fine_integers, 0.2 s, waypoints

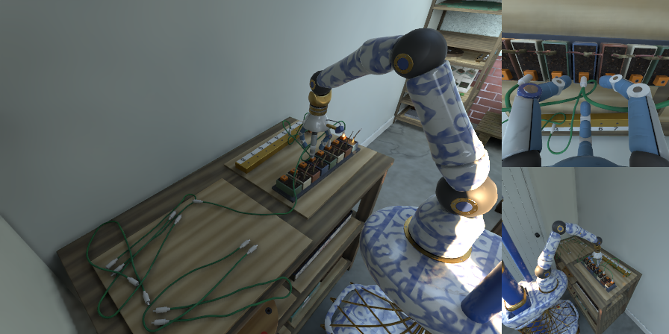R 517 -84 953, 0 0 -100, 51 86 0, 49, tips 0 -33 147, 28 16 147, -28 16 147. Base. Camera 96 661 1537, 55 -55 -63, -72 -69 -3
51673,-8375,95331,-8322,-30281,65,4890,0,-3282,14701,2804,1623,14652,-2777,1615,14659,0,0,0

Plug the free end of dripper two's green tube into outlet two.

51745,-8448,98607,-8344,-30340,56,4994,0,-3187,14626,2923,1691,14610,-2809,1649,14661,5,-15,-1
